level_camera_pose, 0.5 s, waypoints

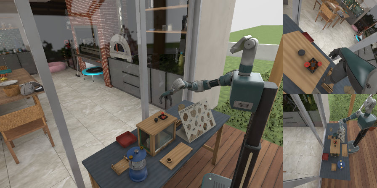R 179 681 1222, 0 100 0, -83 0 56, 75, tips 15 2 124, 24 91 125, 7 92 125, -10 40 66, -22 39 60. Base. Camera 1803, -2 43 90, 100 5 0
R545670556500600500417500556075t500500500i500500500m500500500r500500500l500500500 B500500500

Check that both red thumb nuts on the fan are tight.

done
